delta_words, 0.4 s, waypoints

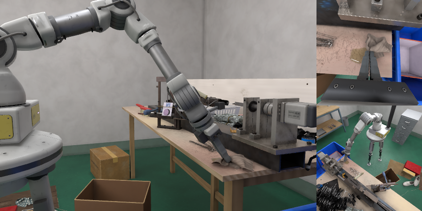R 219 252 728, 55 82 17, 31 -1 -95, 3. Camera 1023, 0 11 99, 100 1 0

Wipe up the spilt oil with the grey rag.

R left 26 down 2 away 63 tipaway 1 close 2
